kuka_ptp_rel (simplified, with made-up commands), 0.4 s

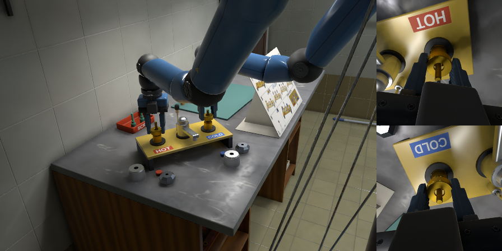R joints -19 24 73 0 -98 -142, 554 -55 115, 0 0 -100, 33 94 0, 38. L joints -9 30 62 0 -92 149, 607 136 108, 0 0 -100, 64 77 0, 38. Torso joints 786. Base. Camera -223 631 601, 71 -54 -45, -63 -78 -5

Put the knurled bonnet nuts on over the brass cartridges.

R: PTP_REL {A1 0.06, A2 -0.12, A3 -2.08, A4 0.05, A5 2.34, A6 -13.86}
R: GRIP(0.0)
L: PTP_REL {A1 0.06, A2 0.46, A3 -2.46, A4 0.09, A5 1.75, A6 13.76}
L: GRIP(0.0)
